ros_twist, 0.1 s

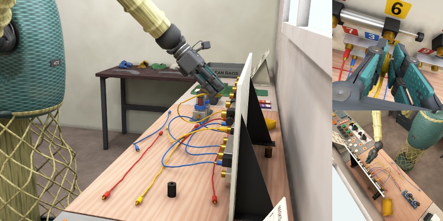R 859 -35 299, 71 5 -70, 7 -100 -1, 13. Camera 1090 -1113 527, -34 90 -27, 94 35 0

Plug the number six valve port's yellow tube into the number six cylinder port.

twist: {linear: {x: 0.007, y: 0.004, z: -0.003}, angular: {x: 0.00, y: 0.00, z: 0.00}}
gripper: {position: 0.000}
